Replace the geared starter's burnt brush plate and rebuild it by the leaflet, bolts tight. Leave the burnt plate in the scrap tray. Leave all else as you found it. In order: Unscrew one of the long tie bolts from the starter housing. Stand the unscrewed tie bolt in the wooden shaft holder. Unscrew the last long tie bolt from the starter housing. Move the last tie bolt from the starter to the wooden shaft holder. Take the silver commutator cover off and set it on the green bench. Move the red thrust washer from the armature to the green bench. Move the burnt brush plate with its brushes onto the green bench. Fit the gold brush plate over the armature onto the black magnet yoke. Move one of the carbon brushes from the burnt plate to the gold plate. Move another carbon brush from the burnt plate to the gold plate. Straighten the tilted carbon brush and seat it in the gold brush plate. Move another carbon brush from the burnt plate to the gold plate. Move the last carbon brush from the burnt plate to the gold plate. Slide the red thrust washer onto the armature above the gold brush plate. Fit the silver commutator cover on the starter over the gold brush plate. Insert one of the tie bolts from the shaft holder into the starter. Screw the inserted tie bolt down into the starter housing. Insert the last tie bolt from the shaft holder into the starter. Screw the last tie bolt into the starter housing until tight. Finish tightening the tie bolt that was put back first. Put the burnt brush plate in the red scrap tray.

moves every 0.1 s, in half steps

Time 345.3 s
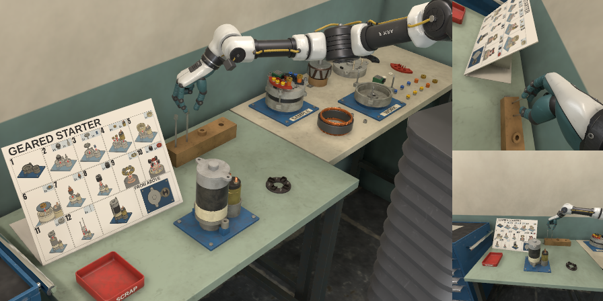C534 R482727644500600499403500477018t515531624i524563626m506563625r490540566l479539559e587677651

R491502550503508501500
R495506532501506502500
R500512517
R502512503500502500500
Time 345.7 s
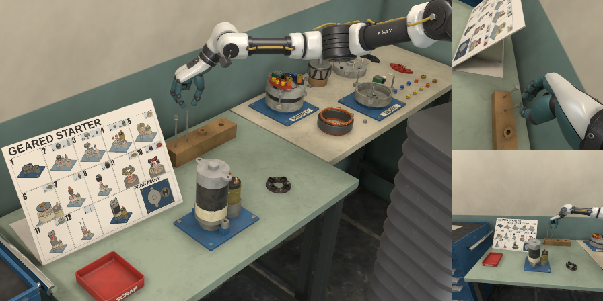C534 R480729653499600500402499481018t515531624i524563626m506563625r490540566l479539559e585676649

hold
hold
hold
R503504498
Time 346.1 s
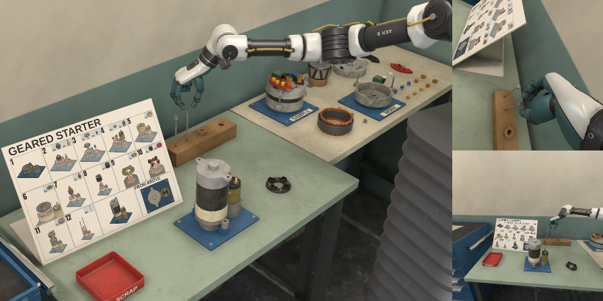C534 R480730652500600500402500482018t515531624i524563626m506563625r490540566l479539559e584677648

R502512499
R502516499
R502514499
R503510498
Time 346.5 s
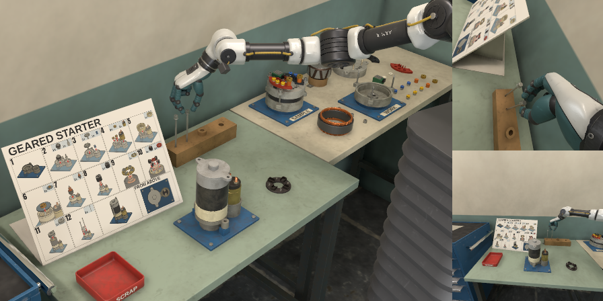C534 R480734653500600500402500482018t515531624i524563626m506563625r490540566l479539559e583678646

R503504498
R503500498
hold
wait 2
Rt500505500i500494499m500496500
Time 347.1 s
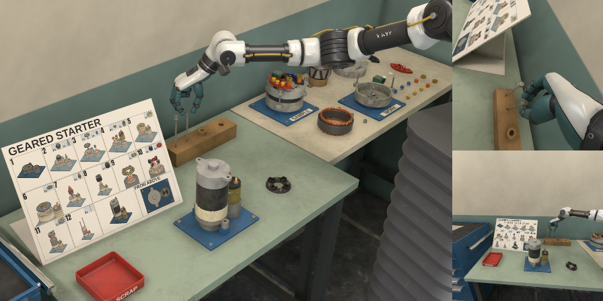C534 R480735653500600500402500482018t515531624i524563626m506563625r490540566l479539559e583679646

hold
Ri500494500m500496500
Rt500504500i500496500m500496500
Rt500504500i500496500m500496500
